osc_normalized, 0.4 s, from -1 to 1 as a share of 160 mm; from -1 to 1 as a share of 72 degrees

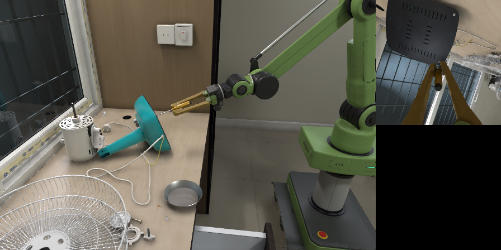R 341 -814 192, 30 -90 -31, 76 42 -49, 10. Camera 1252 -644 606, -88 -12 -46, -13 99 0

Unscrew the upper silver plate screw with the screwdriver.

[-0.004, -0.012, 0.034, -0.169, 0.501, 0.174, 1.00]
